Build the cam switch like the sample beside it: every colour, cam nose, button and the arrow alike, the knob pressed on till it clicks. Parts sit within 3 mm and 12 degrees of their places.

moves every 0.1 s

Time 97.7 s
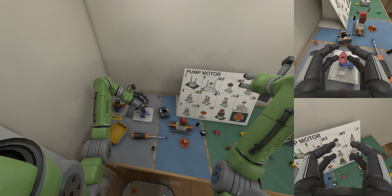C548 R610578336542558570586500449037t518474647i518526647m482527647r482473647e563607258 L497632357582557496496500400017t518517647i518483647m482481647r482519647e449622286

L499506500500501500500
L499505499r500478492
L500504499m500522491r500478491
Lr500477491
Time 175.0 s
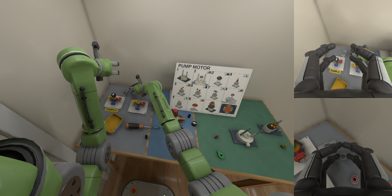C548 R477643403448557563577500564000t518492644i518506643m482517646r482484646e532613290 L454579369501557582600500498037t518526647i518473647m482473647r482527647e453611280

hold
R501490497500499501500
R502481493500498501500
R505477486500497500500
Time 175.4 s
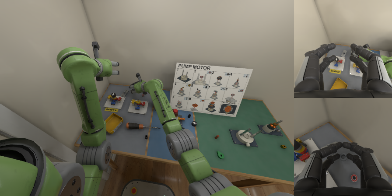C548 R477638401446557562576500566000t518492644i518506643m482517646r482484646e533612289 L454579369501557582600500498037t518526647i518473647m482473647r482527647e453611280

R506476477500496500500
R507475469500495500500
R508478463500495500500
R510483460500494500500
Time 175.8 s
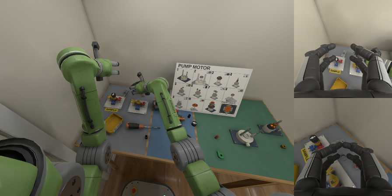C548 R480629388442557558571500570000t518492644i518506643m482517646r482484646e536614281 L454579369502557582600500498037t518526647i518473647m482473647r482527647e452611280

R512490461500493500500
R511499467500494500500
R510506474499495500500
R507510483499495500500
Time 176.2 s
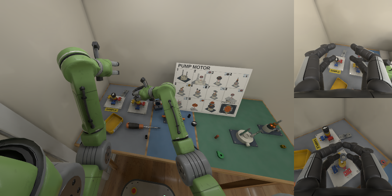C548 R484629375438557554565500576000t518492644i518506643m482517646r482484646e540618271 L454579369501557582600500498037t518526647i518473647m482473647r482527647e452611281

R504511491
hold
hold
R500500499
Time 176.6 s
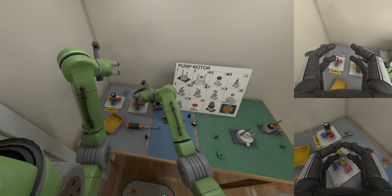C548 R484631373437557552564500577000t518492644i518506643m482517646r482484646e541620269 L454579369501557582600500498037t518526647i518473647m482473647r482527647e452611280

hold
hold
R500501498500499500500
R500504498
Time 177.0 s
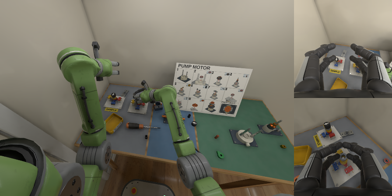C548 R484632373436557552563500578000t518492644i518506643m482517646r482484646e541620269 L454579369501557582600500498037t518526647i518473647m482473647r482527647e452611281

R501505499
R501506499
R500505499
R500503499
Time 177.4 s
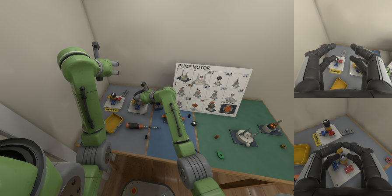C548 R484635373436557551563500578000t518492644i518506643m482517646r482484646e541621269 L454579369501557582600500498037t518526647i518473647m482473647r482527647e452611281

hold
hold
hold
R500505499
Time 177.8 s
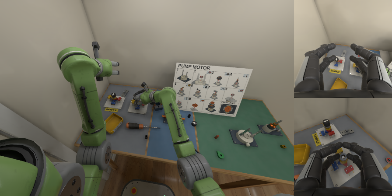C548 R484635373436557552563500578000t518492644i518506643m482517646r482484646e541621269 L454579369501557582600500498037t518526647i518473647m482473647r482527647e452611281

R500510499
R501511499
R501507499
R500503499
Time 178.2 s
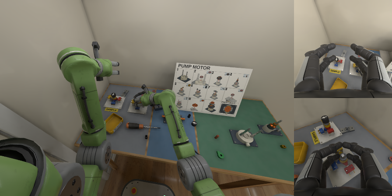C548 R484639373436557552563500578000t518492644i518506643m482516646r482484646e541622268 L454579369501557582600500498037t518526647i518473647m482473647r482527647e452611281

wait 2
Rt500499500i500500499m500489496r500511496
Rt500494501i500507502m500496498r500504498
Rt500488502i500514503m500504500r500496500
Rt500487503i500516504m500506501r500494501
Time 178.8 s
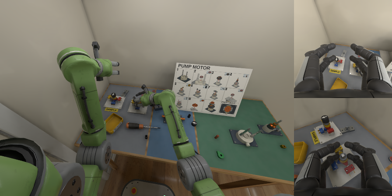C548 R484639373436557552563500578015t518483645i518514645m482519646r482482646e541622268 L454579369501557582600500498037t518526647i518473647m482473647r482527647e452611281

R501500499t500491502m500506501r500493501
Rr500495501
Rm500502500r500498500
hold
hold
R500499499
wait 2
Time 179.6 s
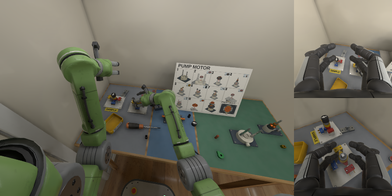C548 R484639373436557552563500578030t518477647i518523646m482523646r482477647e541622268 L454579369501557582600500498037t518526647i518473647m482473647r482527647e452611281

R500489499 L507501497499504500500t500503500i500498500m500498500r500502500
R502477499 L515504495499507500500i500497500m500497500r500503500
R507468499 L522506494498510500500t500503500
R515464500500502500500 L528508493498514500500
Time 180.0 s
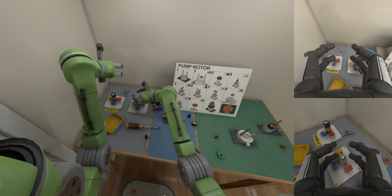C548 R486631373436557552563500578030t518477647i518523646m482523646r482477647e542619269 L460580367509558581599500489042t518529647i518471647m482471647r482529647e453611279

R528464502500503500500 L534510492497517501500
R539466503500503500500 L538511491497518501500
R546468503500503500500 L540511490497518501500
R547470504500503500500 L541512490496519501500
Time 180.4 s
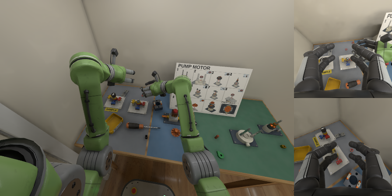C548 R501616375439557555567500574030t518477647i518523646m482523646r482477647e546614271 L476585364528562573593501464043t518530647i518471647m482470647r482530647e454611276

R547470504500503500500 L541512490496519501500
R546471504500503500500 L540513490497519501500
R546471504500503500500 L540513490497519501500
R546471504500503500500 L540514490497519501500
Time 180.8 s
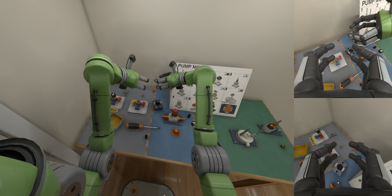C548 R521604377441557557570501571030t518477647i518523646m482523646r482477647e553607274 L494591359545566559579500439043t518530647i518471647m482470647r482530647e457611276

R546470505500503500500 L540515490498519502500
R547471505 L540516490498518502500
R546471505500502499500 L540516489498518502500
R546471505500503499500 L541517489498519502500
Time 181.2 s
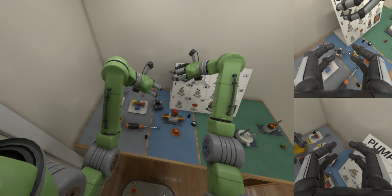C548 R542591379443557559572501569030t518477647i518523646m482523646r482477647e561598279 L512599354557570543559500420043t518530647i518471647m482470647r482530647e460611277

R546470504500503500500 L540518489498519502500
R546471504500503500500 L540518488498519502500
R547471505 L540519488499519503500
R546472505501503500500 L540520488499518503500
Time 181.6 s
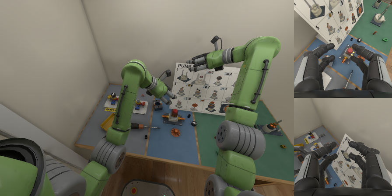C548 R563579381445557561575501567030t518477647i518523646m482523646r482477647e571586284 L531607349564574523534500406043t518530647i518471647m482470647r482530647e466611281

R543473504501503500500 L540521487499518502500
R538476503500503499500 L540522487499518502500
R530480502500502499500 L539523487500519503500
R522484502 L538523487500519503500
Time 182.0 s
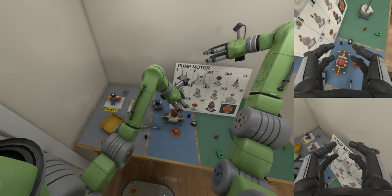C548 R579569383447557563577501564030t518477647i518523646m482523646r482477647e580575287 L548618343564577504507500400043t518530647i518471647m482470647r482530647e473610285

R512491500501501500500 L537523487500518503500
R502496499 L535524487500518503500
L532524488501518503500
L528524490501518502500
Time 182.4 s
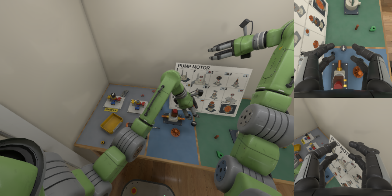C548 R583566383448557564577500563030t518477647i518523646m482523646r482477647e581573288 L564629337558580487479500402043t518530647i518471647m482470647r482530647e483608289

L523524492501517502500
L518522493502516503500
L512518495502515502500
L506514497501512502500
